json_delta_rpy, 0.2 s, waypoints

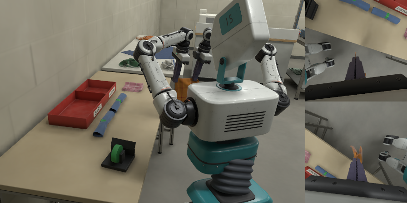R 486 -68 287, 14 12 -98, -99 1 -14, 2. L 487 51 287, 14 7 -99, 99 -1 14, 2. Base. Camera -755 606 770, 86 -30 -42, -31 -95 5

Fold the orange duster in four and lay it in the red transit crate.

{"right": {"position": {"x": -0.2, "y": 0.1, "z": 0.2}, "rotation": {"roll": -0.1, "pitch": 0.0, "yaw": -0.1}, "grip": 0.00}, "left": {"position": {"x": -0.2, "y": 0.1, "z": 0.2}, "rotation": {"roll": -0.1, "pitch": -0.1, "yaw": -0.1}, "grip": 0.00}, "base": {"forward": 0.0, "left": 0.0, "turn_left": -6.6}}
